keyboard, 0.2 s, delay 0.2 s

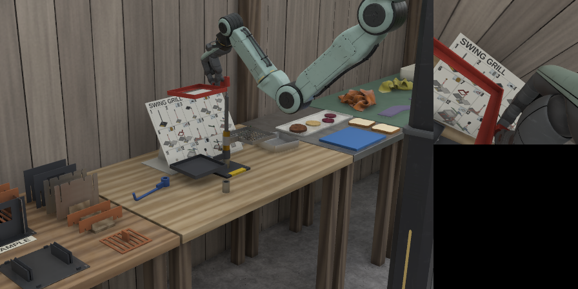R -6 523 2201, 14 99 7, -58 2 82, 0, tips 18 45 147, 23 65 150, 8 54 75, -14 56 137. Base. Camera 887, 0 33 94, 100 0 0

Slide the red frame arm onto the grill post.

> f2 s1 e1 j1
